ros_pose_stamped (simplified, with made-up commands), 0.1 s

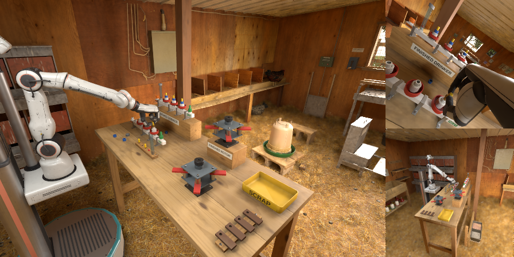R 631 -99 993, 25 1 -97, 97 2 25, 0, tips 24 52 154, 26 79 156, 9 64 89, -15 60 80, -31 59 72. Base. Camera 76 -1236 1522, 56 72 -41, 79 -61 0
pose: {position: {x: 0.6312, y: -0.0986, z: 0.9932}, orientation: {x: 0.693, y: 0.710, z: 0.090, w: 0.085}}
gripper: {position: 0.0000}
thumb: {thumb_x: 0.0241, thumb_y: 0.0520, thumb_z: 0.1539}
index: {index_x: 0.0260, index_y: 0.0794, index_z: 0.1561}
middle: {middle_x: 0.0094, middle_y: 0.0641, middle_z: 0.0889}
ring: {ring_x: -0.0145, ring_y: 0.0602, ring_z: 0.0795}
little: {little_x: -0.0312, little_y: 0.0593, little_z: 0.0724}
base: {forward: 0.0000, left: 0.0000, turn_left: 0.000}

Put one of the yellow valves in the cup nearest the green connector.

pose: {position: {x: 0.6304, y: -0.0974, z: 0.9916}, orientation: {x: 0.695, y: 0.712, z: 0.073, w: 0.065}}
thumb: {thumb_x: 0.0258, thumb_y: 0.0614, thumb_z: 0.1494}
index: {index_x: 0.0278, index_y: 0.0706, index_z: 0.1517}
middle: {middle_x: 0.0094, middle_y: 0.0635, middle_z: 0.0892}
ring: {ring_x: -0.0148, ring_y: 0.0607, ring_z: 0.0790}
little: {little_x: -0.0304, little_y: 0.0591, little_z: 0.0729}
